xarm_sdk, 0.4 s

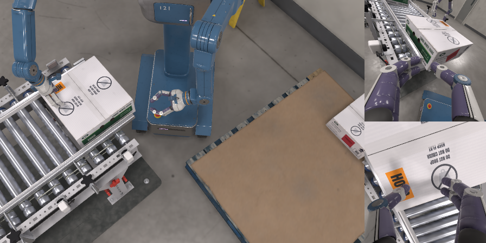R 468 -482 929, -3 21 -98, 87 49 8, 63, tips 0 -40 145, 12 41 147, -12 40 146. L 466 -62 919, 9 -91 -42, -95 -20 24, 20, tips 0 19 146, 12 -18 147, -12 -18 147. Camera 1119 74 2308, -39 0 -92, -8 100 3
right.set_servo_cartesian([468.0, -482.1, 928.6, 175.3, -11.4, 120.7])
right.set_gripper_position(428)
right.move_thumb(0.0, -40.3, 145.4)
right.move_index(11.5, 40.6, 147.1)
right.move_middle(-11.5, 39.8, 146.4)
left.set_servo_cartesian([466.1, -61.6, 918.9, 149.7, -61.2, -50.7])
left.set_gripper_position(135)
left.move_thumb(0.0, 19.4, 145.5)
left.move_index(11.5, -17.7, 146.5)
left.move_middle(-11.5, -17.7, 146.5)

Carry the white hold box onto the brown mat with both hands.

right.set_servo_cartesian([457.4, -516.7, 927.0, 173.4, -21.8, 108.1])
right.move_thumb(0.0, -40.1, 145.4)
right.move_index(11.5, 40.2, 147.1)
right.move_middle(-11.5, 40.0, 146.2)
left.set_servo_cartesian([455.9, -83.2, 897.8, 150.1, -67.2, -56.1])
left.move_thumb(0.0, 19.3, 144.8)
left.move_index(11.5, -18.4, 146.3)
left.move_middle(-11.5, -18.4, 146.3)
